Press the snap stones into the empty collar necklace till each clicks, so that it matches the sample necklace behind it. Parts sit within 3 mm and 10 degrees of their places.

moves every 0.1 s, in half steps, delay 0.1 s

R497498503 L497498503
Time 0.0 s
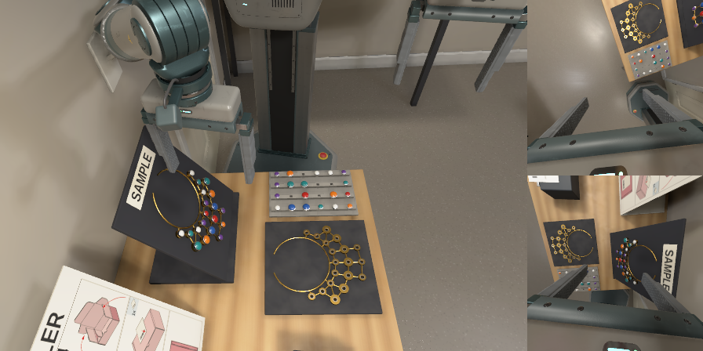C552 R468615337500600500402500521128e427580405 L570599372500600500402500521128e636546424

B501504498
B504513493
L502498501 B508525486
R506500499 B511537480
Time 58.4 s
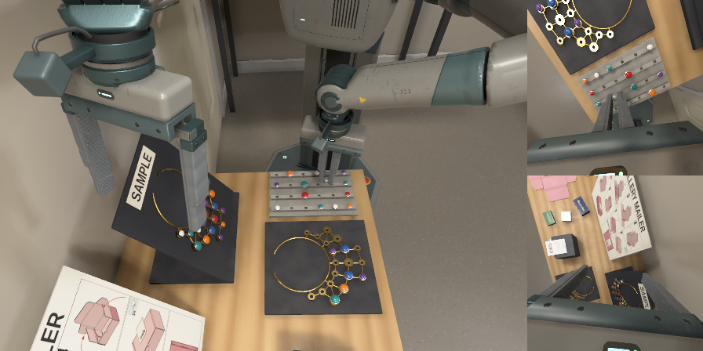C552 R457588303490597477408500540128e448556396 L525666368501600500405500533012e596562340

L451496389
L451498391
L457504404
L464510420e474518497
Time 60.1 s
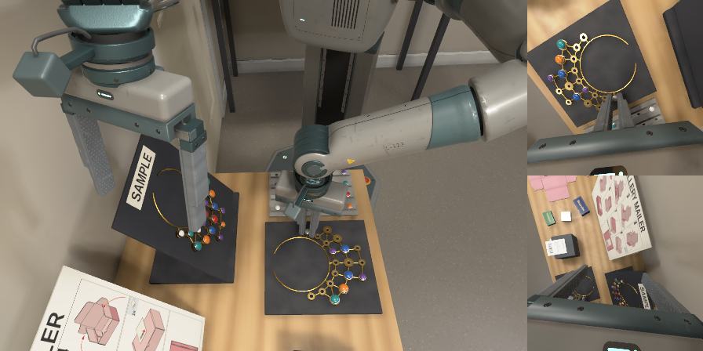C552 R457588303490597477408500540128e447556396 L512671338500600500405500533012e590568339

hold
L500512503
L500518503
L500520503
hold
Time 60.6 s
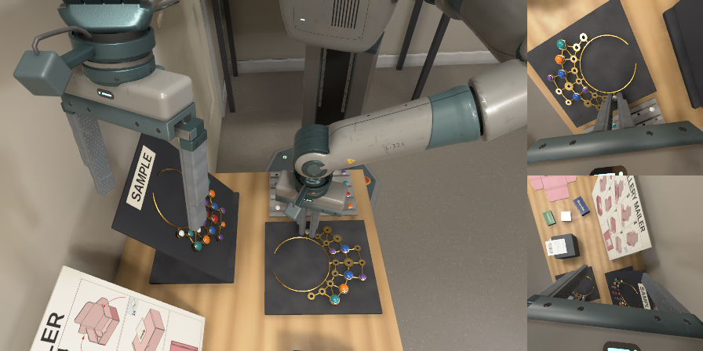C552 R457588303490597477408500540128e448556396 L512672338500600500405500533012e590569339

L500510503
L500502503
L500500503
hold
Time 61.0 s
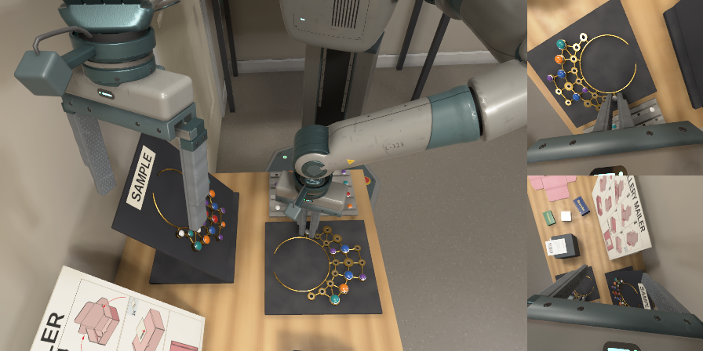C552 R457588303490597477408500540128e448556396 L512672338500600500405500533012e590569339

hold
L499500504500500500510
L499500504500500500506
L499496504
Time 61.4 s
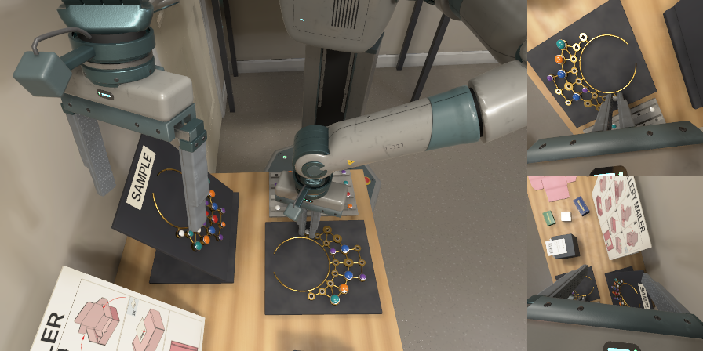C552 R457588303490597477408500540128e448556396 L512672338500600500405500533022e590569339

L500486503
L500476503500498500500
L505470509500484500500
L511472519500470500500e510476503
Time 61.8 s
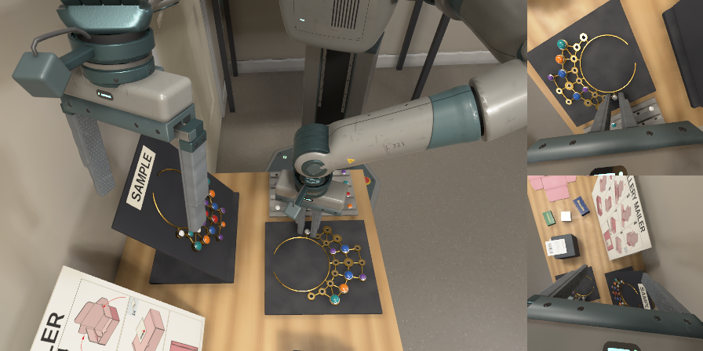C552 R456588303490597477408500540128e447556396 L512670338500600500405500532018e590568339

L519478531500458500500
L526488541500454500500
L531492548500452500500
L533496552500452500500
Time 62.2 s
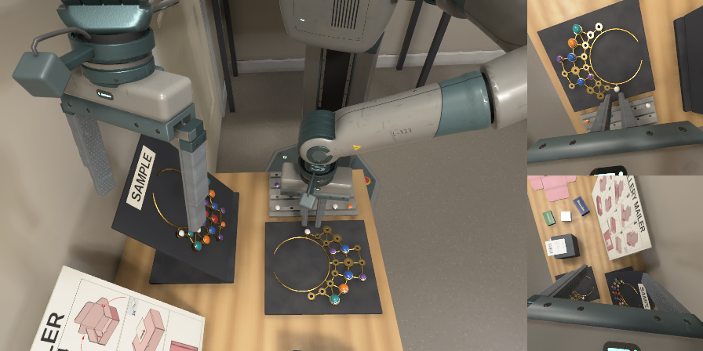C552 R456588303490597477408500540128e447556396 L515667342500600500401500511018e593564340

L529500547500452500500
L524506540500454500500
L517510529500460500500
L511510522500470500500
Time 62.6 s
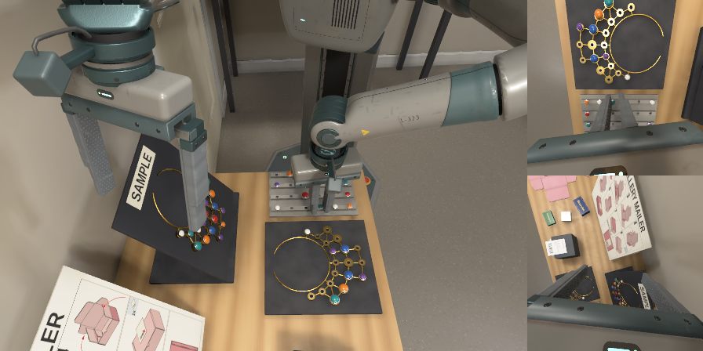C552 R457588303490597477408500540128e448556396 L520667350500600500402500482018e597563340

L506506512500482500500
hold
hold
hold
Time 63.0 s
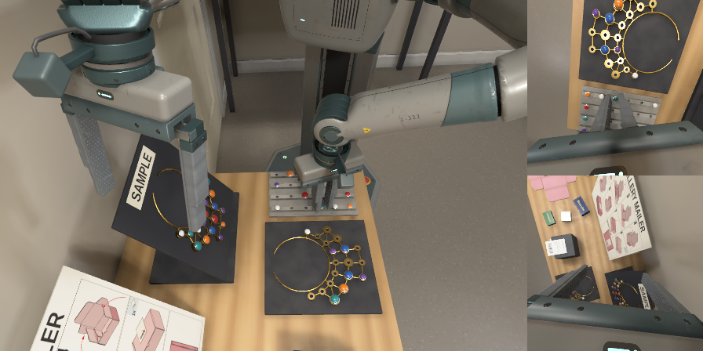C552 R457588303490597477408500540128e448556396 L522668353500600500405500469018e598564340

L499508502e491506498
L499518502e488508498
L499518502e491510498
L500510503
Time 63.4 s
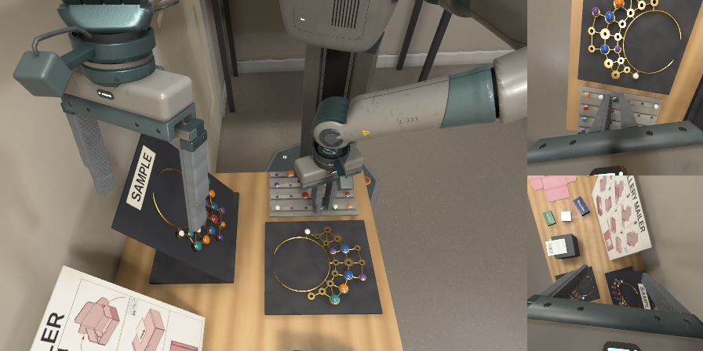C552 R456588303490597477408500540128e447556396 L522671353500600500405500469018e597564340

hold
L500498503500500500483
hold
hold
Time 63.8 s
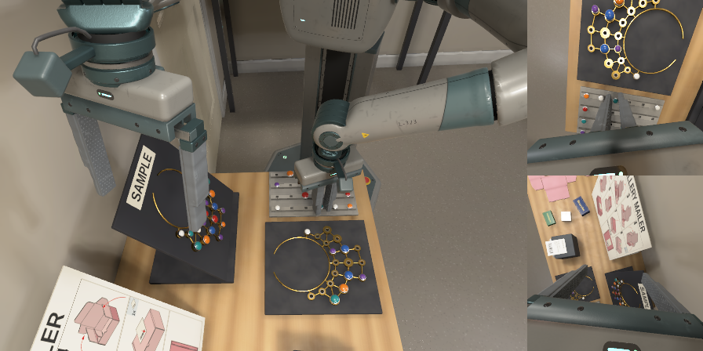C552 R457588303490597477408500540128e448556396 L522671353500600500405500469012e597565340

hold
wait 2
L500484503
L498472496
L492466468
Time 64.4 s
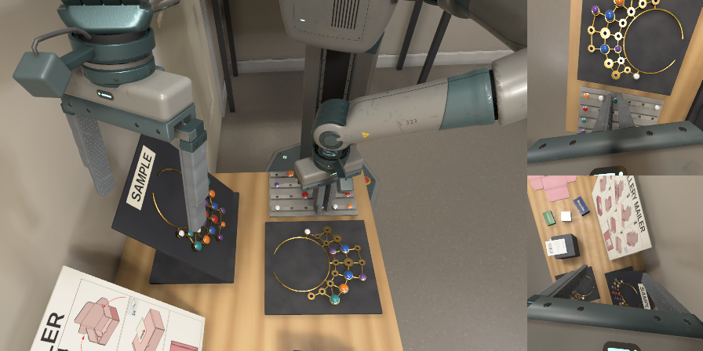C552 R457588303490597477408500540128e448556396 L522669352500600500405500469012e597564340

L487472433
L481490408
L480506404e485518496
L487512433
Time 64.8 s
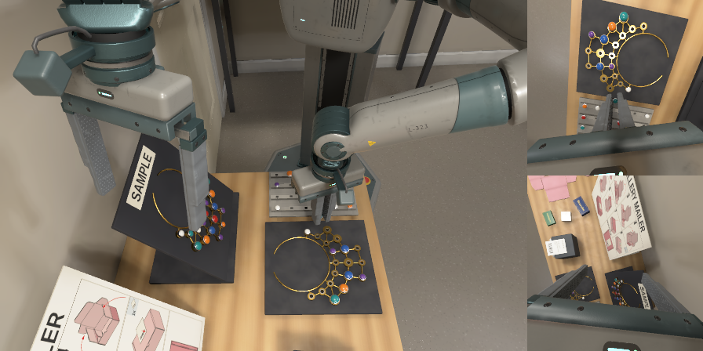C552 R457588303490597477408500540128e448556396 L520666341500600501405500469013e598563340

L494506467
hold
hold
hold
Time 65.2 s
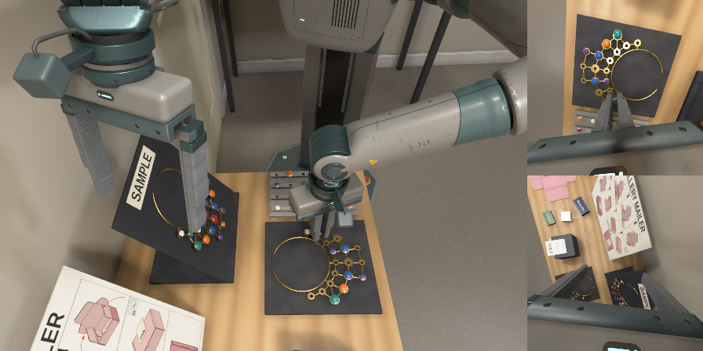C552 R457588303490597477408500540128e447556396 L518668334500600500405500469012e596565340

L499508502
L499518502
L499522502
L499520504
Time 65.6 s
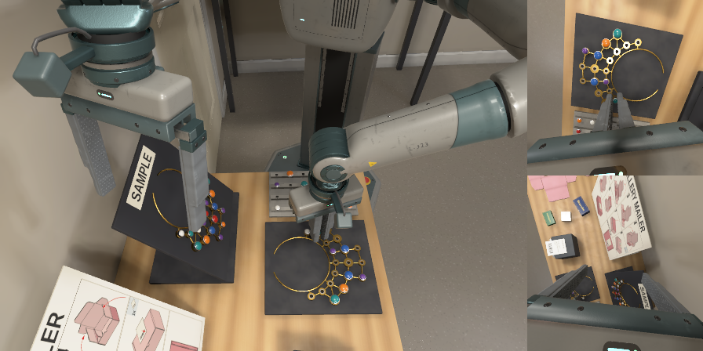C552 R457588303490597477408500540128e447556396 L518670334500600500405500469012e596566340

L499512504
hold
hold
hold
L500512503
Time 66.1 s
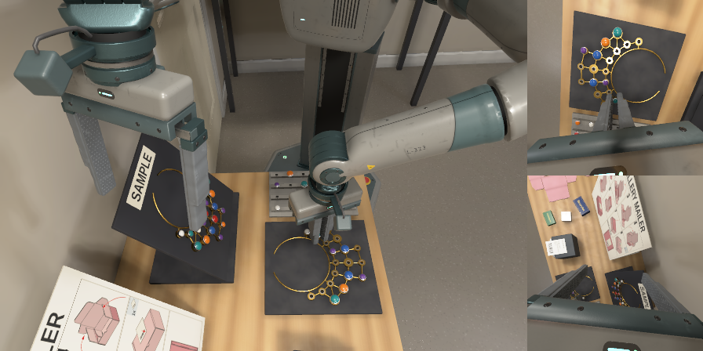C552 R457588303490597477408500540128e447556396 L518671334500600500405500469012e595567339

L499518504
L500520503
L499518504
L499510504
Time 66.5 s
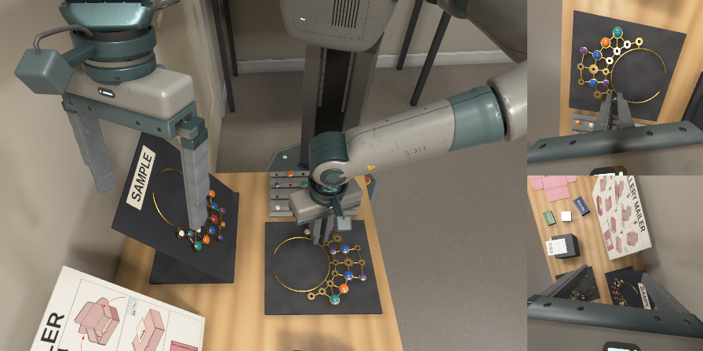C552 R457588303490597477408500540128e447556396 L518672334500600500405500469012e595568339

L499500504
hold
L499498504
hold
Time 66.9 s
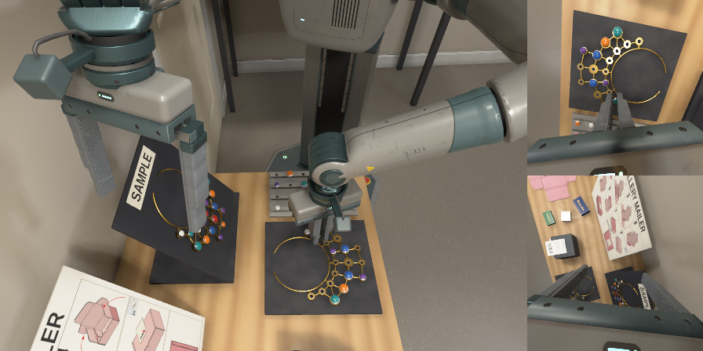C552 R457588303490597477408500540128e448556396 L518672334500600500405500469012e595568339

hold
hold
L499494504
L500490503
hold
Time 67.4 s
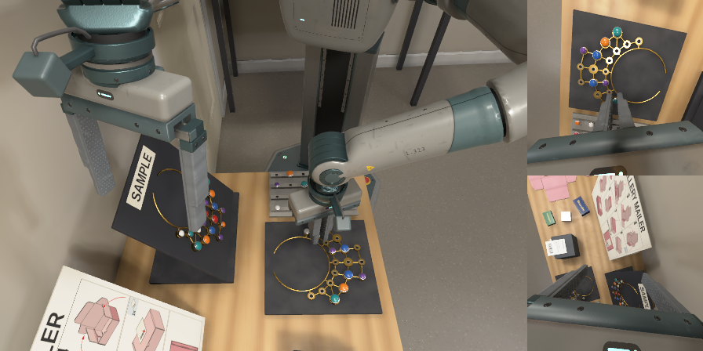C552 R457588303490597477408500540128e447555396 L518672334500600500405500469012e595568339

hold
hold
L499496502
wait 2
L500502503
L500506503
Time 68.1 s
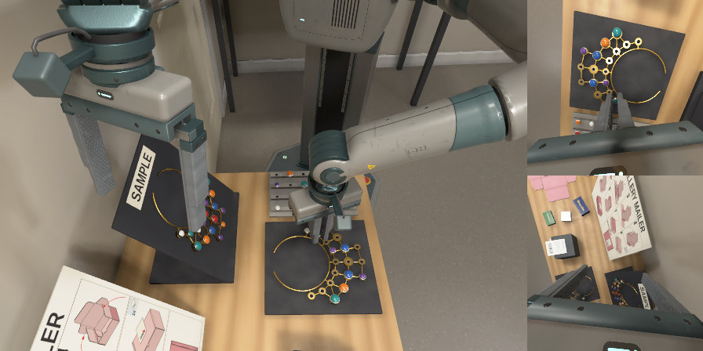C552 R456588303490597477408500540128e447555396 L518671334500600500405500469012e596567339

L500508503
L500504503500500500510
L500500503500500500506
L500496503
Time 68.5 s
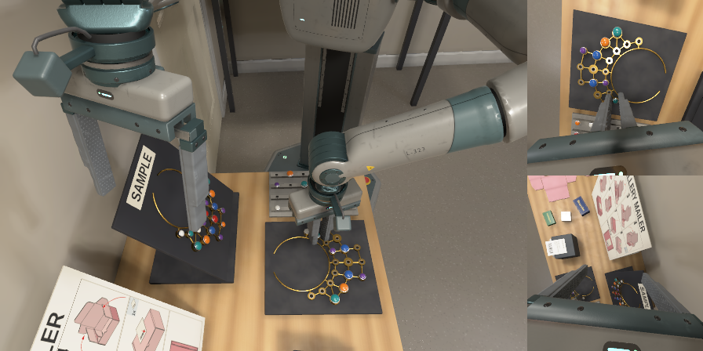C552 R457588303490597477408500540128e447555396 L518672334500600500405500469022e595568339

L499488502
L499476504
L501472521e497478503
L503474544e497478503
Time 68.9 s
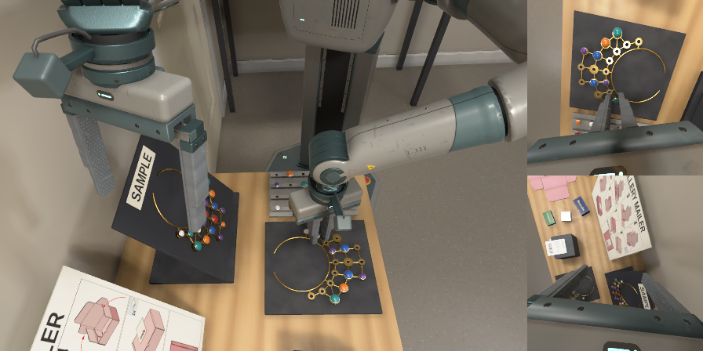C552 R457588303490597477408500540128e447556396 L518670334500600500405500469018e596567339

L504480572
L504484593
L506490610
L508494622e480488502
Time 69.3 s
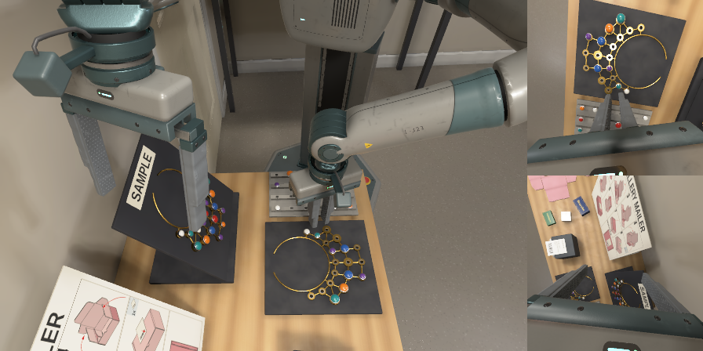C552 R457588303490597477408500540128e447555396 L519667344500600500405500469018e596563340

L508496627e470488502
L509496626
L509502613
L507508593
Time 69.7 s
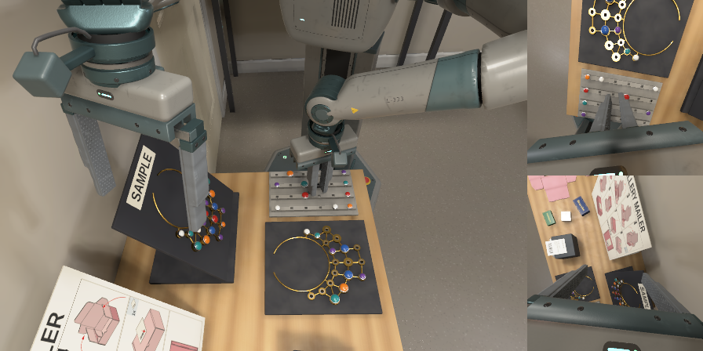C552 R457588303490597477408500540128e447555396 L520666365500600499405499469018e592560341

L506510566
L503508544
hold
L501502511
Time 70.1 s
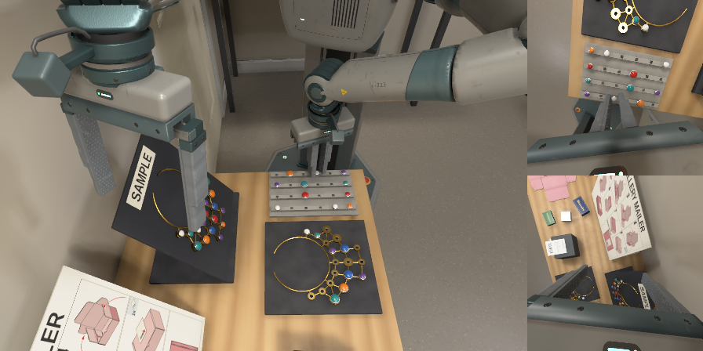C552 R456588303490597477408500540128e447555396 L521668379500600500405500469018e586562340

hold
hold
hold
L500510503
L500520503
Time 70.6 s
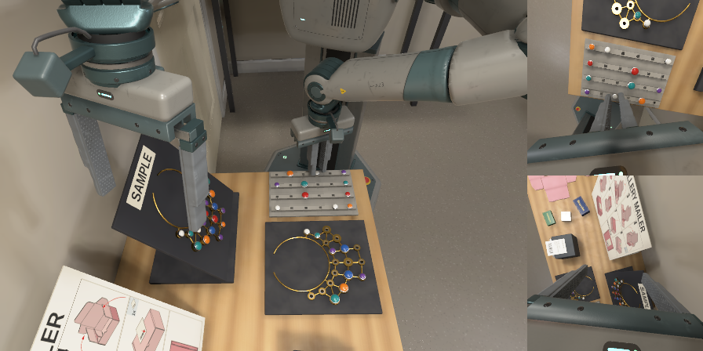C552 R457588303490597477408500540128e447555396 L522668379500600500405500469018e586562340

L500518503
hold
hold
L499500502
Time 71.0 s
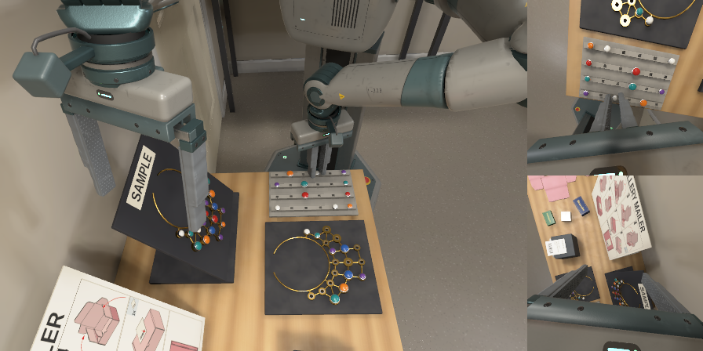C552 R456588303490597477408500540128e447555396 L522671379500600500405500469018e586565340

L499500502500500500483
hold
hold
hold
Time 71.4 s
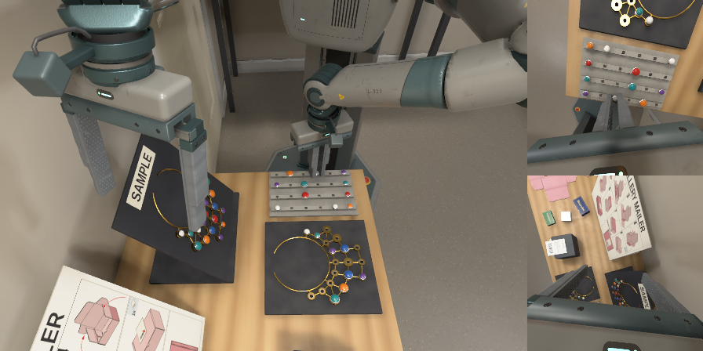C552 R456588303490597477408500540128e447555396 L521671379500600500405500469012e586565340

L500498503
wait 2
L502486501e500486503
L501474498
L499468482
L500474462
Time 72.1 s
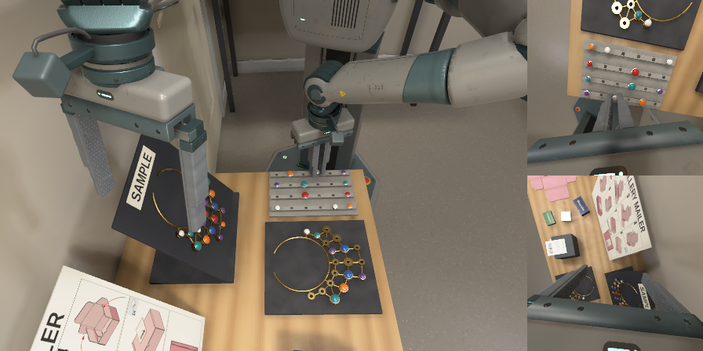C552 R457588303490597477408500540128e447555396 L522669379500600500405500469012e586563340

L500482430
L501488406
L502492386
L503496374e538506500
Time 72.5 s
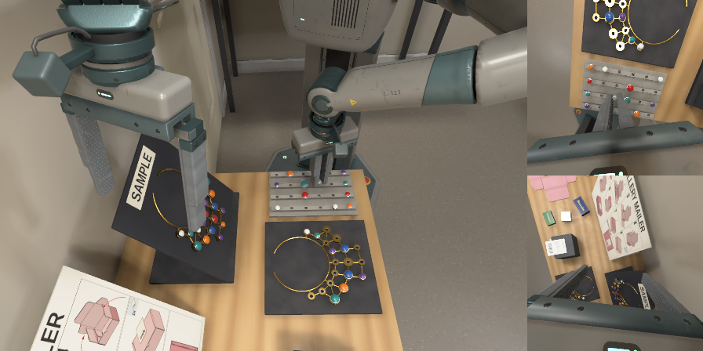C552 R456588303490597477408500540128e447555396 L522666366500600501405500469012e592561340

L502498370e528508500
L500500372e518510499
L501504388
L503510407
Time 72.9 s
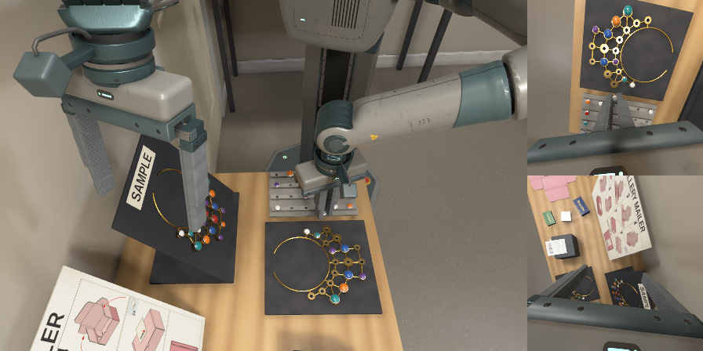C552 R457588303490597477408500540128e447556396 L522666344500600501405500469012e599562341

L501512434
L500508459
L498504480
hold
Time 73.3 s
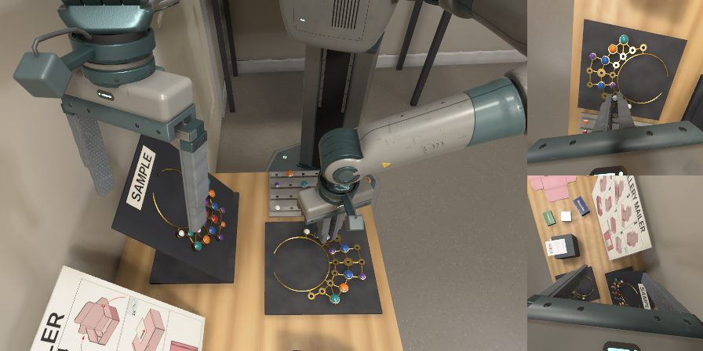C552 R457588303490597477408500540128e447556396 L522668332500600501405500469012e600565340

hold
hold
L500508503
L500516503
L500522503
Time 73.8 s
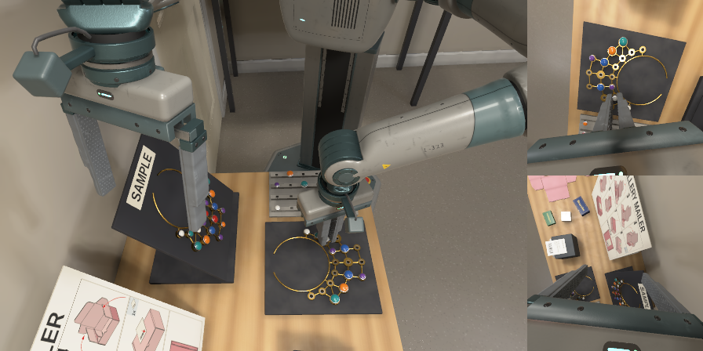C552 R457588303490597477408500540128e447556396 L522668331500600500405500469012e599565340

L499520502
hold
hold
hold
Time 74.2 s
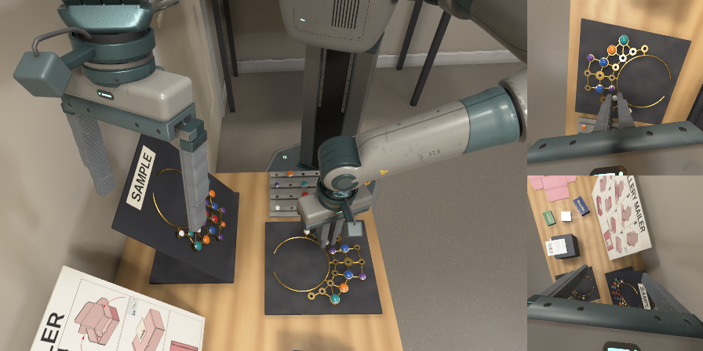C552 R457588303490597477408500540128e447556396 L522671331500600500405500469012e599567340

hold
L500512503
L500518503
L500520503
hold
